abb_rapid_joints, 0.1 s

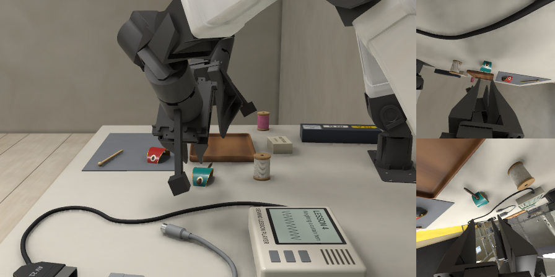R joints -1 14 105 54 42 -65, 394 -203 75, 8 74 -66, -93 29 21, 48. L joints 39 34 83 29 51 -41, 404 -87 63, -6 -77 -64, 100 -6 -3, 22. Camera 259 672 297, 15 -96 -25, -99 -16 0
T_ROB_R: MoveAbsJ [-0.5,14.1,105.3,54.1,41.9,-64.8], vmax, fine, tool0;
T_ROB_R: g_MoveTo 48.0;
T_ROB_L: MoveAbsJ [38.8,33.8,83.1,29.1,50.6,-41.3], vmax, fine, tool0;
T_ROB_L: g_MoveTo 21.6;

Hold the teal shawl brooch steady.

T_ROB_R: MoveAbsJ [0.4,14.2,106.1,53.8,42.2,-73.1], vmax, fine, tool0;
